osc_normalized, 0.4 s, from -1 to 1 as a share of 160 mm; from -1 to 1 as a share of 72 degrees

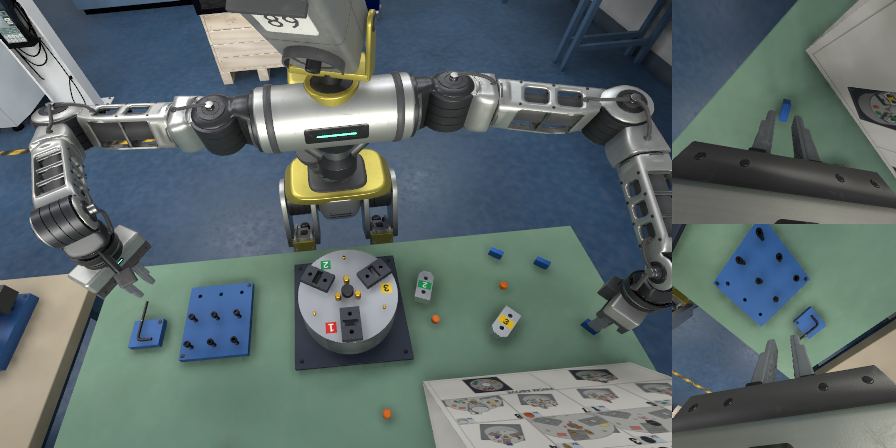R 290 -401 182, -1 0 -100, 86 -52 0, 20. L 407 500 49, 0 0 -100, 57 -82 0, 24. Base. Camera 610 -21 757, -59 0 -81, 9 99 -6

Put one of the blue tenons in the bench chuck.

[0.000, 0.000, 0.000, 0.000, 0.000, 0.000, 0.64, 0.008, 0.002, -0.082, 0.000, 0.000, -0.009, 0.57, 0.000, 0.000, 0.000]
